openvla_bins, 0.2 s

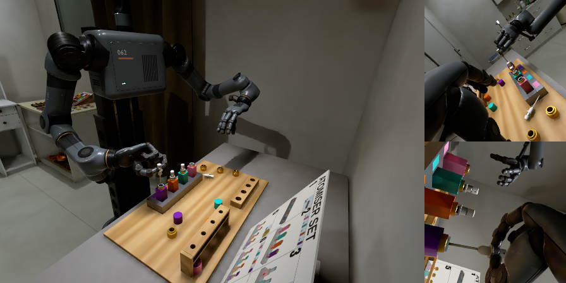R -155 82 633, 83 40 -38, 55 -60 58, 0, tips 17 33 107, 25 56 108, 6 44 64, -13 42 57. L 65 -45 880, -21 97 10, 50 2 86, 96, tips 17 13 122, 29 -106 123, 6 -107 125, -18 -107 121. Camera 493, 4 -91 -40

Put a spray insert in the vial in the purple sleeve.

128 143 135 128 128 128 1 128 128 128 128 128 128 128 128 128 128 128 128 128 128 128 128 128 128 255 128 128 128 128 128 128 128 128 128 128 128 128
